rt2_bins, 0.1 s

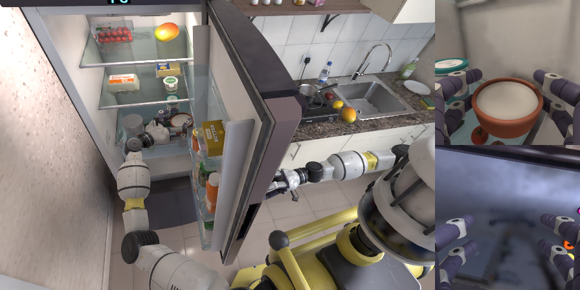R 470 63 36, 4 99 -10, -18 10 98, 129, tips 29 -78 235, 29 77 235, -29 78 235, -29 -78 235. L 1016 296 82, 52 -85 -11, -85 -52 0, 100, tips 29 63 234, 29 -62 234, -29 -75 234, -29 75 234. Camera 35 468 1023, 59 -26 -76, -33 -94 6

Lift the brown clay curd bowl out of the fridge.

0 128 128 128 128 128 128 91 128 128 128 128 128 128 128 128 128 128 128 128 126 131 128 128 128 128 128 128 128 128 128 128 128 128 128 128 128 128 128
